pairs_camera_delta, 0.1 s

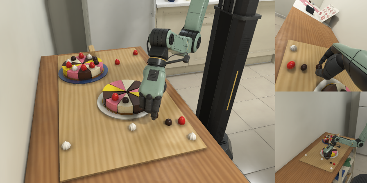R 62 75 828, -1 84 54, -30 51 -80, 10, tips 20 34 149, 21 74 151, 8 53 83, -14 49 74. Base. Camera 579, 1 -84 -55

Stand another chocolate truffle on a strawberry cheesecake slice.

position x=-3 y=-6 z=+1 rotation rx=+0.0 ry=-0.4 rz=-0.3 grip=-10 thumb thumb_x=+0 thumb_y=+5 thumb_z=-1 index index_x=+1 index_y=-5 index_z=-1 middle middle_x=+0 middle_y=+0 middle_z=+0 ring ring_x=+0 ring_y=+0 ring_z=+0 | base forward=+0 left=+0 turn_left=+0.0
